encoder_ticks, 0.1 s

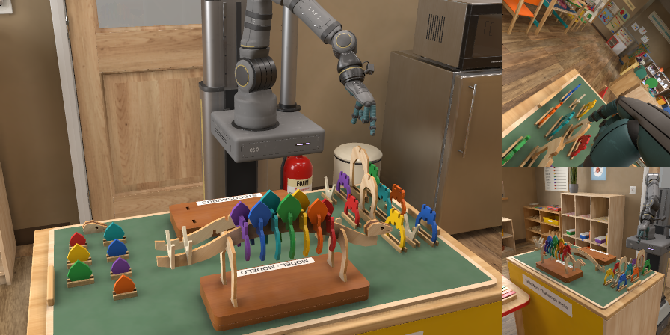R joints -20 -3 11 127 -39 29 62, 419 169 210, 0 0 -100, 100 -1 0, 60, tips 13 -10 103, 13 89 104, 5 36 63. Torso joints 498. Base. Camera 1583 -530 653, -87 30 -39, 32 95 0
1820,2013,2178,3492,1602,2382,2757,60,13,-10,103,13,89,104,5,36,63,498,0,0,2048

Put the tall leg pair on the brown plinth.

1823,2060,2186,3520,1484,2335,2883,60,13,-10,103,14,89,104,5,36,63,498,0,0,2048
